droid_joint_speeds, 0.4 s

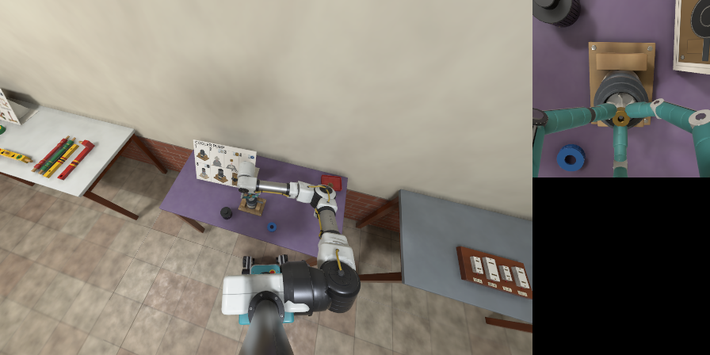R joints 62 14 -81 102 63 -97 131, 494 75 160, 0 1 -100, 67 -74 -1, 11, tips 0 -12 199, 10 6 199, -12 6 199. Torso joints 489. Base. Camera 43 -6 1216, 48 -1 -88, -3 -100 0

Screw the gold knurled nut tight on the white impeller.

[-0.13, -0.03, 0.15, -0.01, -0.11, -0.11, 0.96, 1.00, 0.000, 0.000, 0.000, 0.000, 0.000, 0.000, 0.000, 0.000, 0.000, 0.001, 0.000, 0.000, 0.000]
